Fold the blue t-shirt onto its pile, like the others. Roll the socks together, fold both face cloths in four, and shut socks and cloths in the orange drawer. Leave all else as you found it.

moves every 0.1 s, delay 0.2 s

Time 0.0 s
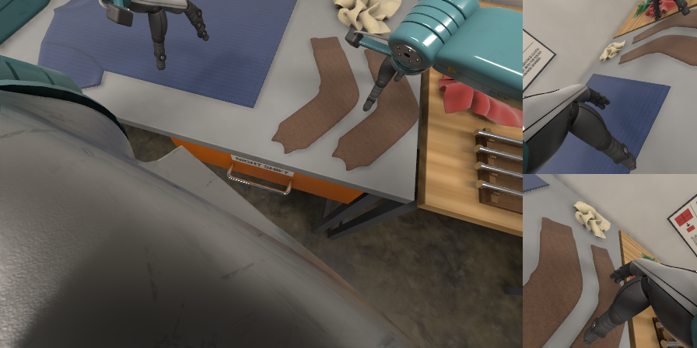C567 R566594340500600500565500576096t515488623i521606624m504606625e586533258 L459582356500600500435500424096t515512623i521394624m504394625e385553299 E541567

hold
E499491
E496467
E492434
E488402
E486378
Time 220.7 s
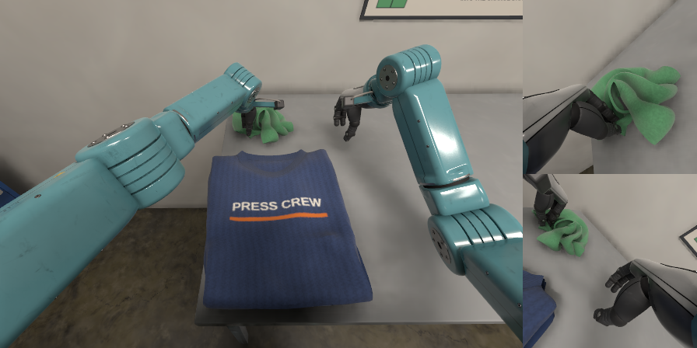C548 R553588368500600501491499600046t515517624i521578625m504578625e581579288 L490605389500600500511500401001t515464626i521448626m505448626e461550299 E500549

R483502505499497500500 L496497499501503500500
R479502505500497500500 L494495499501504500500e475503505
R477502506500497500500 L492494499501504500500e476500504
R477502506500497500500 L492493499501504500500
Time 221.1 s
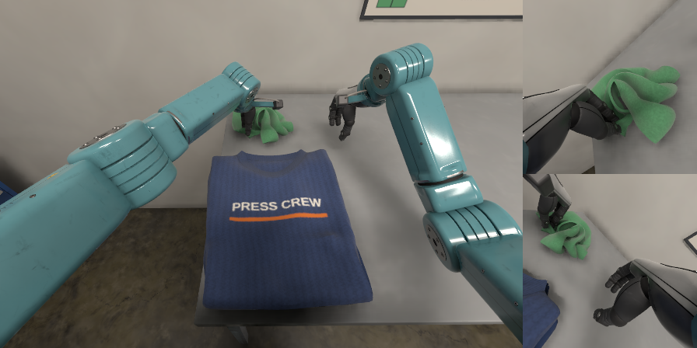C548 R548589369500600500488500599045t515516624i521577625m504577625e577578289 L489604388499600501508501400001t515464626i521448626m505447626e453552300 E500549

R477503505500497500500e491493506 L492493498501504500500
R477503505500497500500e496492506 L491495499501504500500
R478503505500496500500e498490507 L490496499501506500500
R478504505500496500500e496490506 L489496499500509499500
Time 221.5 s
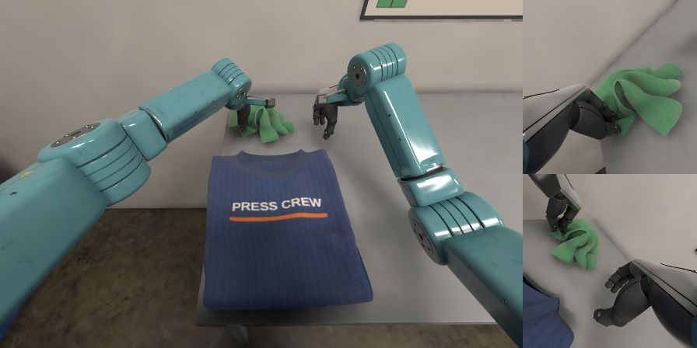C548 R538590371500600500484500599045t515516624i521577625m504577625e573575292 L486601388499600503502503400001t515463626i521448626m505447626e445552301 E500549

R478503505500497500500e492492505 L487496499500510499500
R477503505500497501500 L487496499501509500500
R477504504500496501500 L486497499501509500500
R477503504500496500500 L485497499501510500500
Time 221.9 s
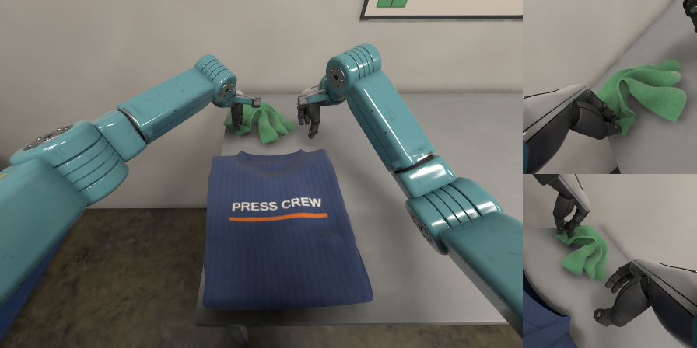C548 R530591373501600500479500598045t515516624i521577625m504577625e571572294 L482599388500600504491504400001t516463626i521448626m505447626e438553301 E500549

R477503504500496500500 L484497498501510499500
R477504504501497500500 L484497498500510499500
R478505504501497500500 L483498499500510500500
R478504504500497500500 L483498499501509500500
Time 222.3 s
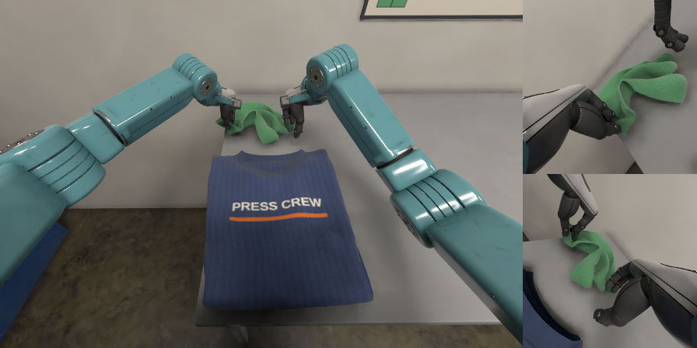C548 R519592375500600499473501596045t515516624i521577625m504577625e562569296 L474598387501600506476506403001t516463626i521448626m505447626e427554300 E500549

R482503503500497500500 L485499499501507500500
R488502502 L489500499500505500500
R495501501
L498500500500501500500
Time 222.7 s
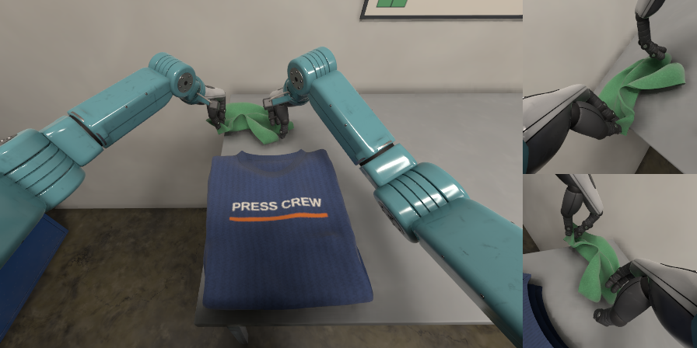C548 R511594376500600500469501595045t515516624i521577625m504577625e557567297 L468597387502600506465507407001t516463626i521448626m505448626e422555298 E500549

R499500500
hold
hold
hold
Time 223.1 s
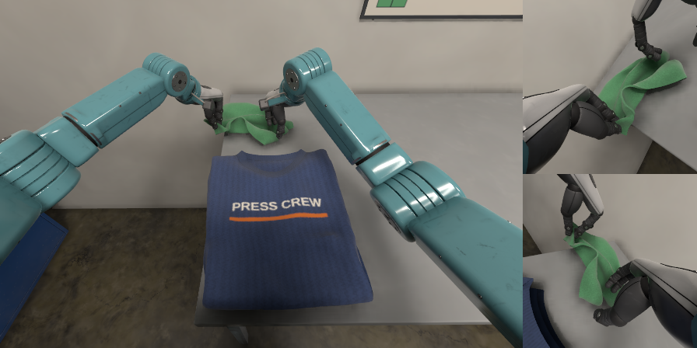C548 R510594377500600500469500595045t515516624i521577625m504577625e556567297 L467597387502600506463507407001t516463626i521448626m505448626e421555298 E500549

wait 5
R497501500502502500500t500498500i500503500m500503500
R494501499505504501500t500493500i500508500m500508500
R491502499508507502500i500507500
R490503499509509502500
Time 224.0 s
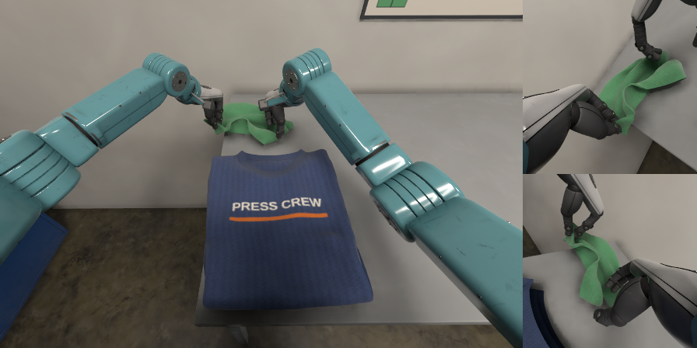C548 R509594377500600502471498596048t515515624i521578625m504578625e556569296 L467597387502600506463507407001t516463626i521448626m505448626e422555298 E500549

R489503499510510502500
R489504499511510502500
R491505498511510502500
R493505499510509502500
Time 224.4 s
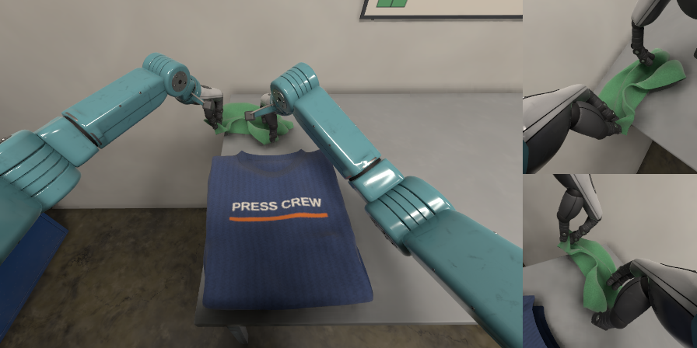C548 R505595377498599516484484597060t515510624i521584625m504584625e555575293 L467597387502600506463506407001t516463626i521448626m505448626e422555298 E500549

R495505500508507501500e498507495
R496506500505505500500e500502498
R496507500504504500500e501501499
R497508500504504500500e500502499
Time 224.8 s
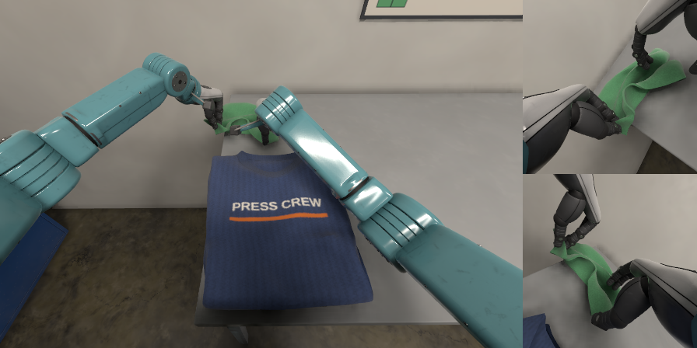C548 R502597377499596529496471596060t515510624i521584625m504584625e554579290 L467597387502600506463507407001t516463626i521448626m505448626e422555298 E500549

R497509500504504500500e498504498
R498509500504504500500e497504497 L500500500
R498508500503503500500e498503498
R499505500502502500500e501500500
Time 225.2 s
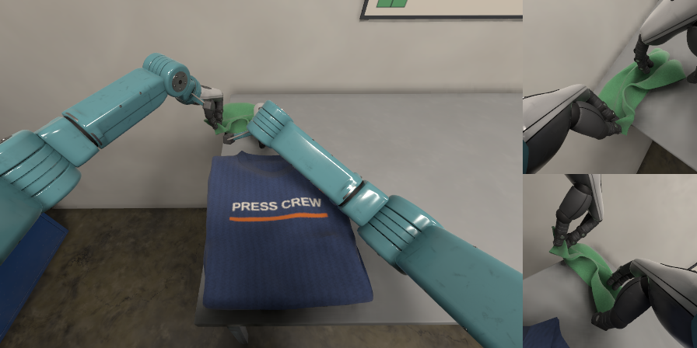C548 R500601377501594534502466594060t515510624i521584625m504584625e553580289 L467597386502600506463506407001t516463626i521448626m505448626e422555298 E500549

R500503500501501500500
hold
hold
Rt501506500i500495500m500495500
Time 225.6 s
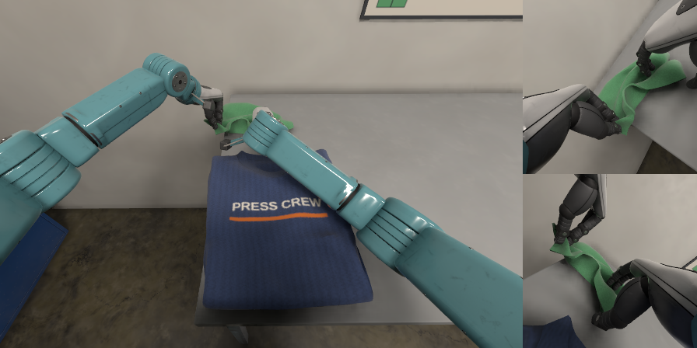C548 R500602377501593537504463593060t515510624i521584625m504584625e553580290 L467597387502600506463507407001t516463626i521448626m505448626e422555298 E500549

hold
Rt500506500i500495500m500495500
Rt500505500i500495500m500495500
Ri500495500m500495500
Rt500503500i500495500m500495500
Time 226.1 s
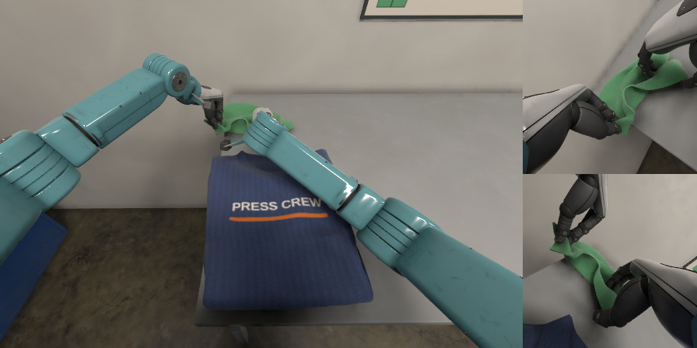C548 R500602377501593537504463593050t515515624i521579625m504580625e553580289 L467597387502600506463506407001t516463626i521448626m505448626e422555298 E500549

R500500500t500503500i500495500m500495500
Rt500503500i500496500m500495500
Rt500503500i500496500m500496500
Rt500503500i500496500m500495500
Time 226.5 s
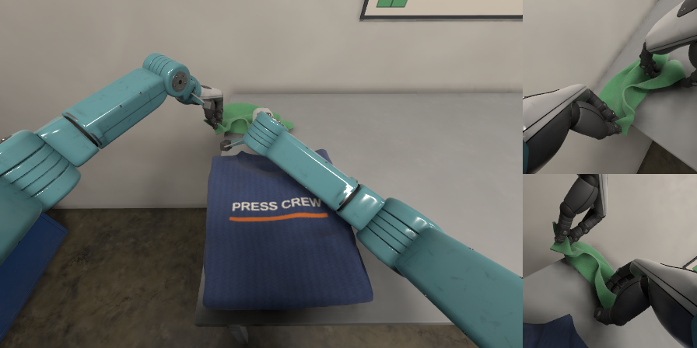C548 R500603377502593537504463593038t515519624i521572625m504573625e553580289 L467597387502600506463507407001t516463626i521448626m505448626e422555298 E500549

Rt500504500i500496500m500496500
Ri500496500m500495500
Rt500504500i500496500m500495500
Rt500504500i500496500m500495500
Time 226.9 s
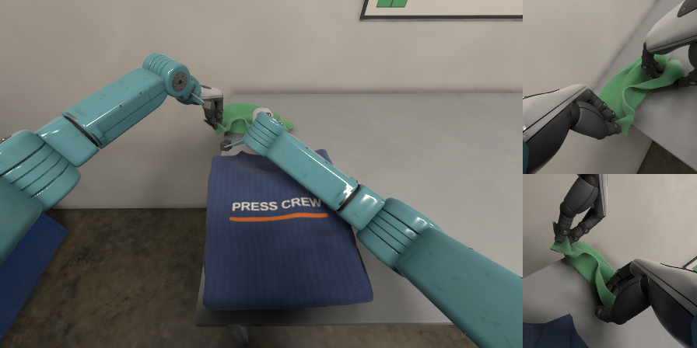C548 R500603377502593537504463593031t515523624i521568625m504568625e553580289 L467597387502600506463507407001t516463626i521448626m505448626e422555298 E500549

Rt500504500i500496500m500495500
Rt500504500i500496500m500495500
Rt500504500i500495500m500495500
Rt500504500i500495500m500495500
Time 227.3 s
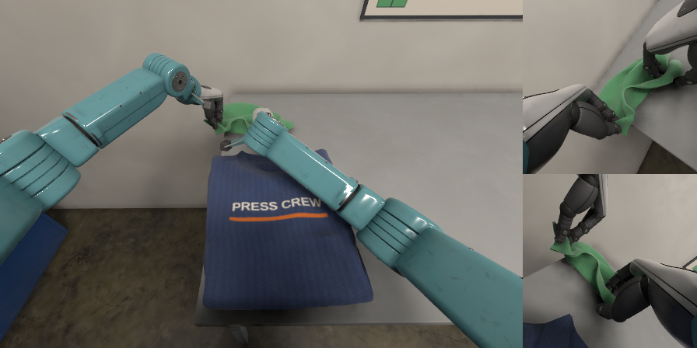C548 R500603377502593537504463593020t516527624i521563625m504561625e553580289 L467597387502600506463507407001t516463626i521448626m505448626e422555298 E500549

Rt500504500i500495500m500495500
Rt499504500i500495500m500495500
Rt499504500i500495500m500495500
Rt500504500i500495500m500495500
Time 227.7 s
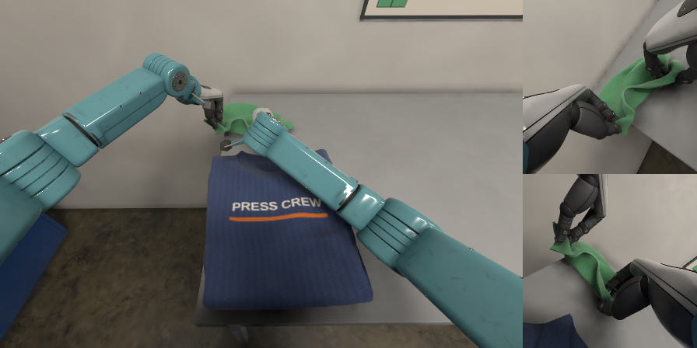C548 R500603377502593537504463593009t516532624i521557625m504555625e553580289 L467597387502600506463507407001t516463626i521448626m505448626e422555298 E500549

Rt500505500i500494500m500494500
Rt500506500i500494499
Rt500505499i500494498
Rt502519494i499488495m501492496
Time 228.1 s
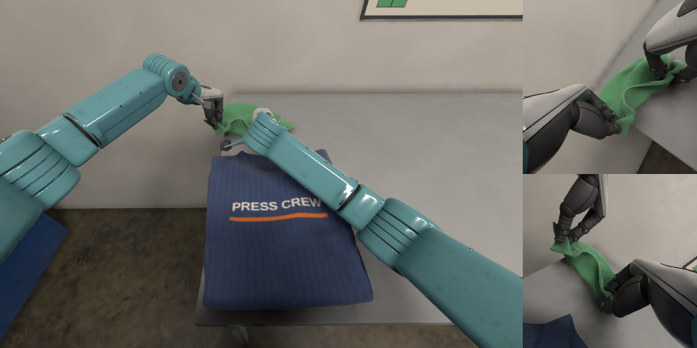C548 R500602377502593537504463593003t515533625i521553626m504550627e553580289 L467597387502600506463507407001t516463626i521448626m505448626e422555298 E500549

Rt504533486i497479490m501487493
Rt506542478i496473485m502483490
hold
R500501500
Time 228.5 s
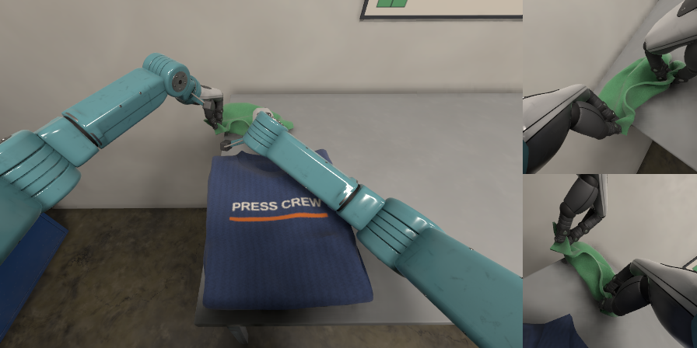C548 R500602377502593537504463593000t515535625i522550625m507549627e553580289 L467597387502600506463507407001t516463626i521448626m505448626e422555298 E500549

R500502501
Rt506541478
Ri496473485m502486491
R500502500
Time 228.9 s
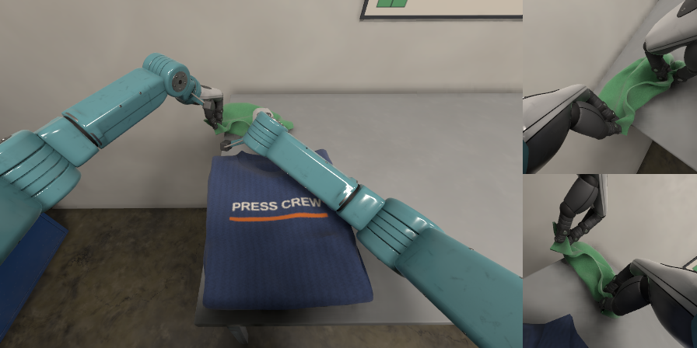C548 R500603378501593537504463593000t515536625i521550625m504547626e553580289 L467597387502600506463507407001t516463626i521448626m505448626e422555298 E500549

R500502501
R500502501
R501502501
hold
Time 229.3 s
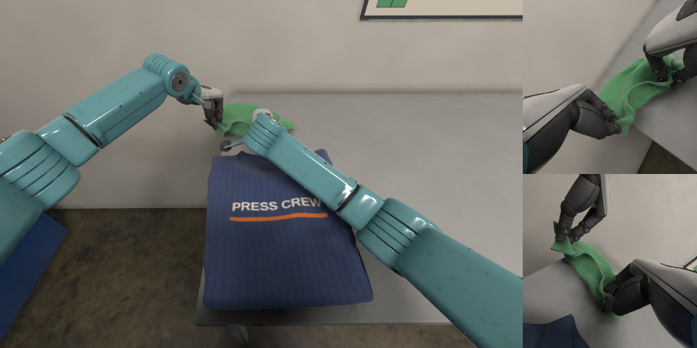C548 R500603378501593537504463593000t514536625i522549625m504547626e553580289 L467597387502600506463507407001t516463626i521448626m505448626e422555298 E500549

R501503501
hold
R500503501
hold
R500503501
hold
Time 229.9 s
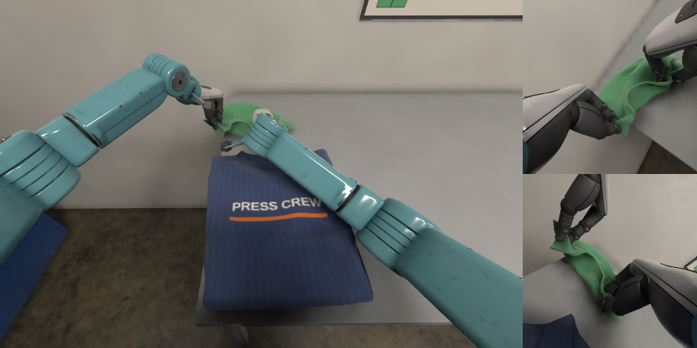C548 R500604378501593537504463593000t514536625i522549625m504547626e553580289 L467597387502600506463507407001t516463626i521448626m505448626e422555298 E500549

R500503501
hold
R501503501
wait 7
R500501500 L500498500
R500495500e499492498 L500492500e502494498
R500486500501500500500e498482497 L500484500e505485496
R500478500e498474496 L501477499e507477495
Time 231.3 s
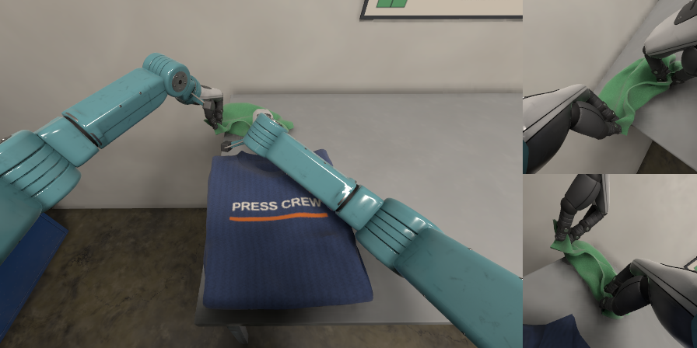C548 R500604378501593537504463593000t514536625i522549625m504547626e553579289 L467597387502600506463507407001t516463626i521448626m505448626e422554298 E500549

R500473499e497472496 L500473499501500500500e507474495
R500474500e496472496 L500475500e508473495
R500476500e496472496 L500476500e509473495
R500479500e496473496 L500478500e511474496
